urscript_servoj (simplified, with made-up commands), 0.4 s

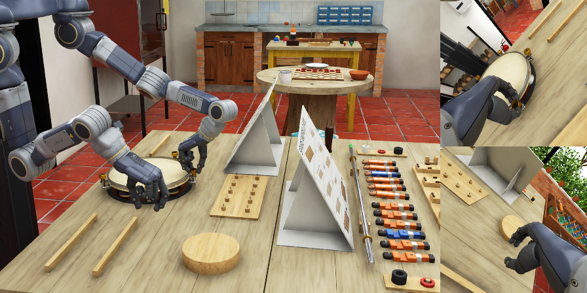R joints -23 12 44 107 9 -83 -27, 471 -261 132, 0 0 -100, 99 10 0, 31, tips 15 24 125, 23 70 125, 6 70 125, -10 40 66, -21 39 60. L joints 1 58 -56 33 53 -115 -169, 487 131 70, 0 0 -100, 96 -27 0, 14, tips 15 -32 124, 24 -60 125, 6 -62 125, -10 -43 56, -22 -42 51. Torso joints 709. Base. Camera 858 -1280 654, -19 93 -33, 98 19 -1
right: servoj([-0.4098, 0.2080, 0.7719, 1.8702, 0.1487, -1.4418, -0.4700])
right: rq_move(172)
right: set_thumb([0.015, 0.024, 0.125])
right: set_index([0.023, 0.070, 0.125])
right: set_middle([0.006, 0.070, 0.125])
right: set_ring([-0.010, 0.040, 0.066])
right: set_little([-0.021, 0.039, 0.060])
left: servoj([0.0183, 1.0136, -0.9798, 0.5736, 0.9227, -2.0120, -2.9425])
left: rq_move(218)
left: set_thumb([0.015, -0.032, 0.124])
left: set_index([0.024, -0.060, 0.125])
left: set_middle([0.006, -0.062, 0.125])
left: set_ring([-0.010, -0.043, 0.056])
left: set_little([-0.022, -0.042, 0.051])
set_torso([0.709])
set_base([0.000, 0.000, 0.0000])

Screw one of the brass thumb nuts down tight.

right: set_thumb([0.016, 0.024, 0.125])
right: set_little([-0.021, 0.039, 0.059])
left: servoj([0.0597, 0.9934, -0.8731, 0.5689, 0.9662, -1.9917, -2.7148])
left: rq_move(205)
left: set_thumb([0.015, -0.029, 0.124])
left: set_index([0.024, -0.063, 0.125])
left: set_middle([0.006, -0.065, 0.125])
left: set_ring([-0.011, -0.042, 0.056])
set_base([0.000, 0.000, -0.0003])
